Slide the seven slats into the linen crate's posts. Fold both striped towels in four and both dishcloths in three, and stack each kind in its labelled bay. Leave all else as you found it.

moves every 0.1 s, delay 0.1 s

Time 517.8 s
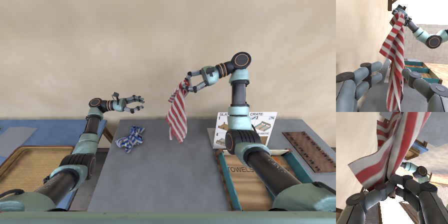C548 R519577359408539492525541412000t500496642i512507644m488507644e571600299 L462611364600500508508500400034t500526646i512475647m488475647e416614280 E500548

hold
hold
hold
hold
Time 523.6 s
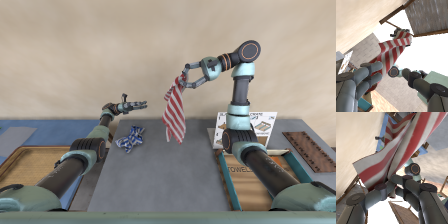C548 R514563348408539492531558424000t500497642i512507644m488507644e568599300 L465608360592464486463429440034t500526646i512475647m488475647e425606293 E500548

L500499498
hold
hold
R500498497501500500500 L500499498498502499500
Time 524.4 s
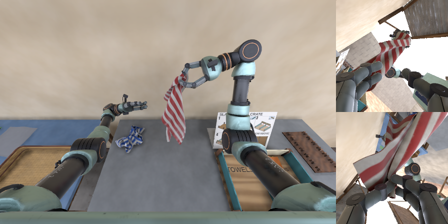C548 R514562348408539492531559425000t500497642i512507644m488507644e567599300 L465607359591461485460427445034t500526646i512475647m488475647e425606293 E500548

R499496496501499500500 L501498497494502497500
R499496496502499501500 L501499497494502497500
R499496496502499501500 L501499497494503498500
R499496496 L501498498494503498500
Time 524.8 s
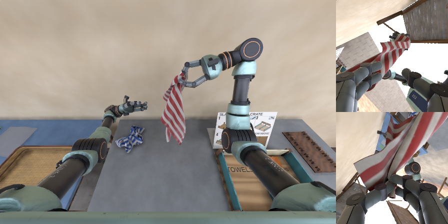C548 R513561346408538492532560427000t500497642i512507644m488507644e567599300 L465607359589456486454423455034t500526646i512475647m488475647e426606293 E500548

R499496496502499500500 L501498497494503498500
R498496495 L501499497494503498500
R498496495 L501499497494503498500
R499496496501500500500 L501498497494502498500
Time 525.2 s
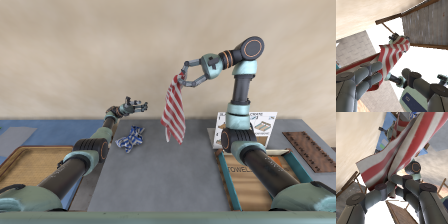C548 R512559345408539492532562428000t500497642i512506644m488507644e567599300 L465607358587452486450421464034t500526646i512475647m488475647e427606293 E500548

R499496496502499500500 L501498497494502498500
R499496496502499500500 L501499497494503497500
R499496496502499500500 L501498498494503497500
R499496496 L501498498494503498500
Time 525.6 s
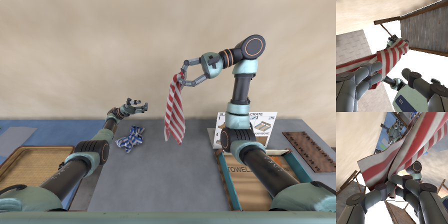C548 R512558344408539492533563430000t500497641i512506644m488507644e566598301 L466606358584447487446420473034t500526646i512475647m488475647e428608292 E500548

R499496496 L501499497493503498500
R499496496502500501500 L501498497494502498500
R499496496502499501500 L501498497494502498500
R499496495502499500500 L501499497494503497500
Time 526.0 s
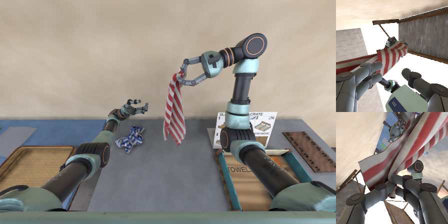C548 R511556343408538492533565432000t500497641i512506644m488507645e566598301 L466605357582444489443420483034t500526646i512475647m488475647e429610290 E500548

R499495496 L501499497494503497500
R499496496502500500500 L501498498494503498500
R498496496 L501498497494503498500
R498496495501499500500 L501499497494503498500
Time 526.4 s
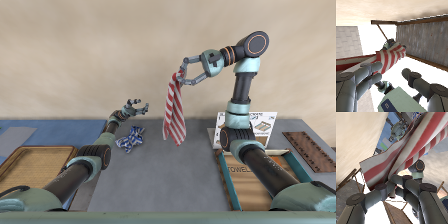C548 R511555342408539493534567433000t500497641i512506644m488507645e565598301 L466605357580440491440421493034t500526646i512475647m488475647e429611289 E500548

R499495496501499500500 L501499497494502498500
R499496496502499500500 L501498498494502497500
R499496496 L501499497493503497500
R499496496502499501500 L501498497494503498500
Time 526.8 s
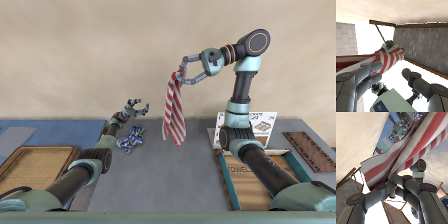C548 R510554340408539492534568435000t500497641i512506644m488507645e565597302 L467605356577437493437423502034t500526646i512475647m488475647e430614286 E500548

R499496496 L501498497494502498500
R499496496 L501498497495502498500
R499497496501500500500 L501499498495502498500
R499498497 L500499498497502499500
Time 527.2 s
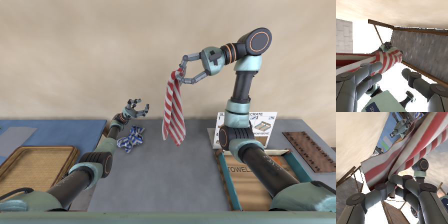C548 R510552339408538492534569436000t500497641i512506644m488507645e564597302 L467604356575434496435425511034t500526646i512475647m488475647e431616284 E500548

R500499498501499500500 L500500498498501499500
R500498498
hold
hold
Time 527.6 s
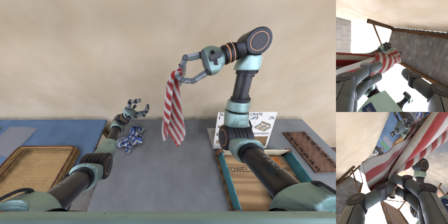C548 R510552339408539492535570437000t500497641i512506644m488507645e564597302 L467604356574433497434426514034t500526646i512475647m488475647e431617283 E500548

hold
R500500499
hold
hold
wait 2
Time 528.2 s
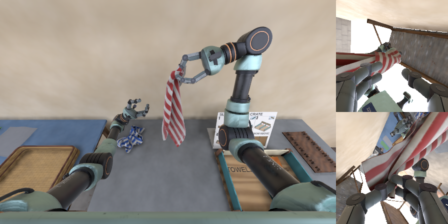C548 R510552339408539492535570437000t500497641i512506644m488507645e564597302 L467604356574433497434426514034t500526646i512475647m488475647e431617283 E500548

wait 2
L504499498500501500500
L508498498
L514498498500502500500
L517498497500503500500
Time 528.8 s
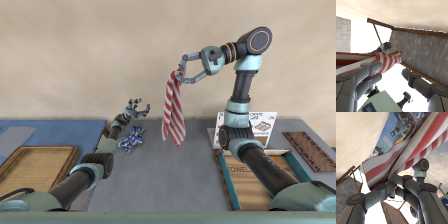C548 R510552339408539492535569437000t500497641i512506644m488507645e564597302 L468604356574433496434426515034t500526646i512475647m488475647e432617283 E500548

L519497497500504500500
L520497497500504500500
L519498497501504501500
L519498497501504500500
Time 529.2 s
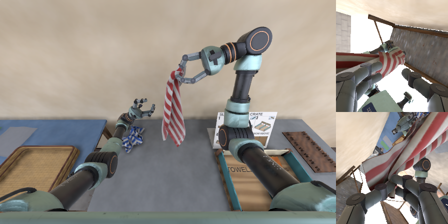C548 R510552339408539492535570437000t500497641i512506644m488507645e564597302 L476603355574433493435426518034t500526646i512475647m488475647e436616284 E500548

L519498497500504500500
L519498497500503500500
L515498497500502501500
L510498497500502500500
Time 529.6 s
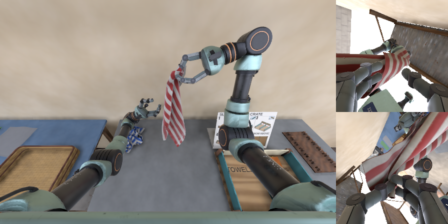C548 R510552339408539492535569437000t500497641i512506644m488507645e564597302 L484603354573433488436426521034t500526646i512475647m488475647e441615286 E500548

L505499498
hold
L500499499
hold
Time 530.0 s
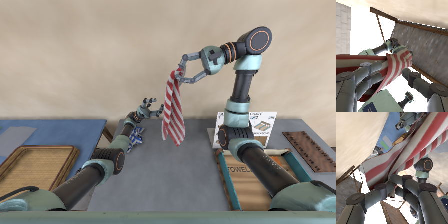C548 R510552339408539492535570437000t500497641i512506644m488507645e564597302 L487603354573433487436426522034t500526646i512475647m488475647e443615286 E500548

hold
L498499499502499501500
R500499498499501500500 L497499499503498501500
L495499500505497500500
R500499499499501500500 L494499500507497500500
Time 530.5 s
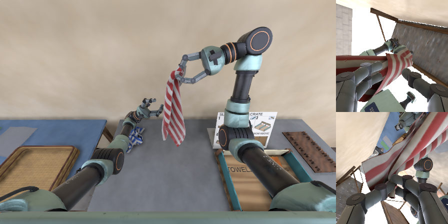C548 R510552339408538492534569436000t500497641i512506644m488507645e564597302 L486603354574434487436425519034t500526646i512475647m488475647e442614287 E500548

R500499499498501500500 L492498500509496501500
L491498500510495501500
R500500498498500499500 L490498500510494501500
R500500498497501499500 L491498500510494501500
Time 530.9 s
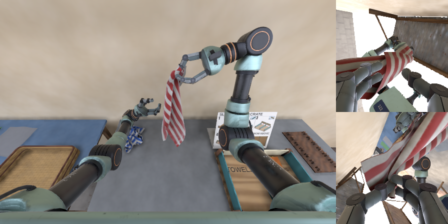C548 R510552339408538492534568434000t500497641i512506644m488507645e564597302 L483602354575436483436423507034t500526646i512475647m488475647e440612289 E500548

L491498500510494501500
R500499499498501500500 L491497500511494501500
R500499499498501500500 L492498500511494501500
R500499498498501500500 L492498500510494501500
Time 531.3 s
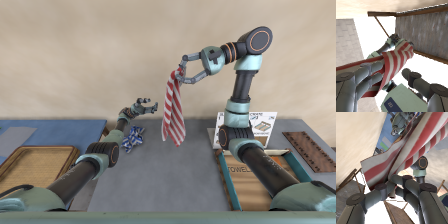C548 R510552339408539492533564431000t500497641i512506644m488507645e564597302 L479602355578441480438423487034t500526646i512475647m488475647e437610291 E500548

R500499498498501500500 L492498500510494501500
R500499498497501500500 L492497500511495501500
R500499499497501500500 L493497500511495501500
R500500499498501500500 L494498500511494501500
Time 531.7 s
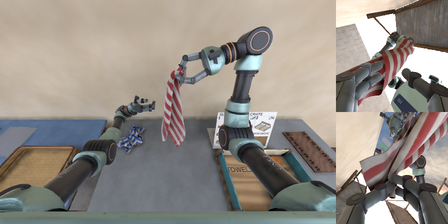C548 R510552339408539492532562428000t500497641i512506644m488507645e564597302 L476601356580445478441425471034t500526646i512475647m488475647e435608293 E500548

R500500499498501500500 L494498500510494501500
R500499498498501500500 L494497500510494501500
R500499498498501500500 L495497499511494501500
R500499498498501499500 L495497499511494501500
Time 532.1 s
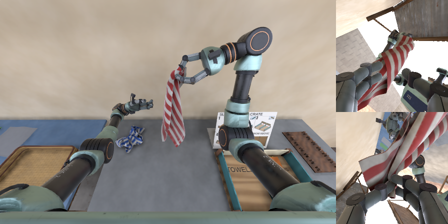C548 R509552339408538492531559426000t500497641i512506644m488507645e564597302 L473601356583449477445430454034t500526646i512475647m488475647e432607293 E500548

R500500499496502499500 L496497499510494501500
R500499499494502500500 L496497500510494501500
R500499498493502500500 L496498499510495501500
R501499498493503499500 L496497499511495501500
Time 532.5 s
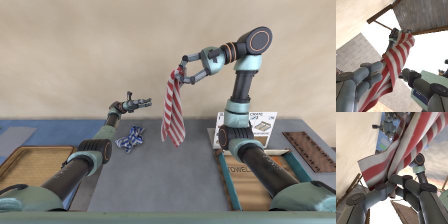C548 R509552339408538492530554421000t500497642i512507644m488507645e564597302 L471600357586454478451437440034t500526646i512475647m488475647e430607293 E500548

R501499499494503499500 L496497499511494501500
R500499499494503500500 L496498499510494501500
R500500498496502500500
R500500498 L499499499502499500500
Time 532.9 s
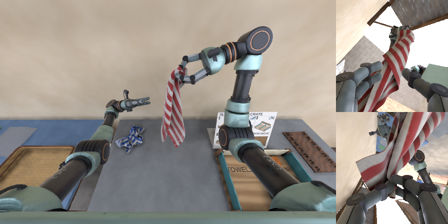C548 R510552339408538492526546415000t500497642i512507644m488507645e564596302 L470599357588459478457446427034t500526646i512475647m488475647e428608292 E500548

hold
hold
hold
R500499498497501500500 L499498499504498500500
R500499498495502500500 L497497499508495501500
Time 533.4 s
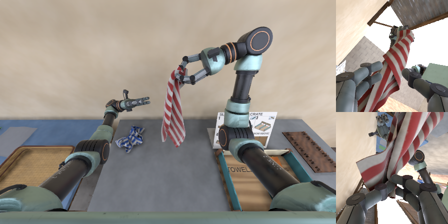C548 R510552339408539492526546415000t500497642i512507644m488507645e564597302 L470599357588459478457447427034t500526646i512475647m488475647e428607292 E500548

R500499499494503499500 L496497499511494501500
R500499499493503499500 L497497499511494501500
R500499498493503500500 L497496499511494501500
R500500498493503500500 L497497499510494501500
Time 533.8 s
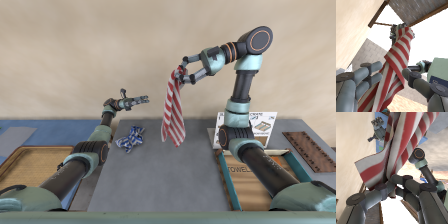C548 R510552339408539492524538410000t500497642i512507644m488507645e564596302 L469598357591463479464457417034t500526646i512475647m488475647e427608291 E500548

R500500499493503499500 L497497499510494501500
R500499499494502499500 L497497499510494501500
R500499498494502500500 L497497499511494501500
R500499498493503500500 L498496499511495501500
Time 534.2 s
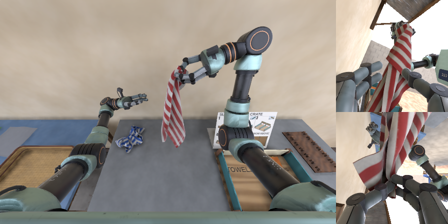C548 R509552339408539492520528406000t500497642i512507644m488507645e564596302 L467598357593467482472469409034t500526646i512475647m488475647e424610289 E500548

R501500499493503499500 L499496499510495501500
R501499499494503499500 L499496499510494501500
R500499498494503499500 L498497498510494500500
R500499498494503500500 L498497499510494500500
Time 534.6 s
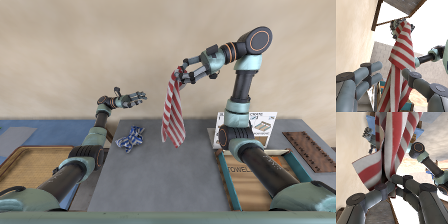C548 R510552339408539492516519403000t500497642i512507644m488507645e564596302 L466596358595471485480484403034t500526646i512475647m488475647e423611287 E500548

R500500498494502500500 L499497499510495501500
R501500499495502500500 L500497499508496501500
R500499499496502500500 L500498498506497501500
L500498498504498500500
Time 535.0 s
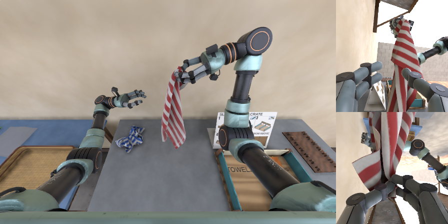C548 R510552339408538492513510401000t500497642i512507644m488507645e564597302 L466595358596474489488497401034t500526646i512475647m488475647e421612286 E500548

R500499498499500499500
hold
R500500499500500500500
hold
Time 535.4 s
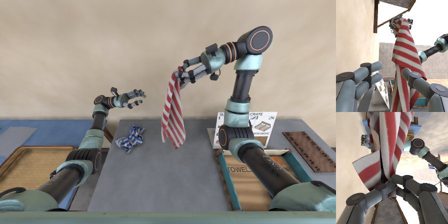C548 R510552339408539492512508401000t500497642i512507644m488507645e564596302 L466595358596474490489500401034t500526646i512475647m488475647e421613285 E500548

hold
hold
hold
hold
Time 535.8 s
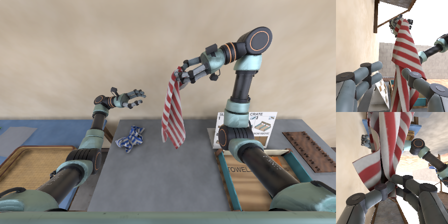C548 R509552339408539492512508401000t500497642i512507644m488507645e564597302 L466595358596474490489500401034t500526646i512475647m488475647e421613285 E500548

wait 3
L500505497500499502500t500498500i500502500m500502500
L500513495500499504500t500497499
L500522493500498506500t500487496i500510497m500510497
L500529491501498507500t500497499i500502499m500502499
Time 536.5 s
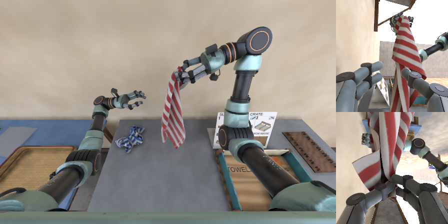C548 R509552339408539492512508401000t500497642i512507644m488507645e564597302 L466598357597477490490500400032t500525645i512476647m488476647e420613284 E500548

L501537488501497509500t500489497i500509498m500509498
L501543485501497511500t500504502i500497501m500497501
L501543484500497512500t500497500i500503500m500503500
L502543484500496512500t500507503i500496502m500496502
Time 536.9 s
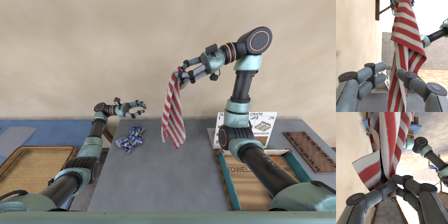C548 R509552339408539492512508401000t500497642i512507644m488507645e564597302 L466613353599490494494500400016t500516643i512483645m488483645e419618277 E500548

L503543483501496512500
L503542482501497512500
L506541482500497512500t500502500
L510540482500497511500
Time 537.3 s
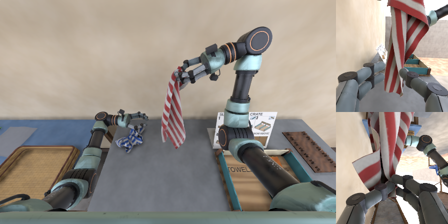C548 R509552339408539492512508401000t500497642i512507644m488507645e564597302 L467632346600507499499500400026t500522646i512480647m488479647e418623268 E500548

L515540481500497510500
L519538480500497510500
L520533481500497509500
R501499498 L518526484500497508500
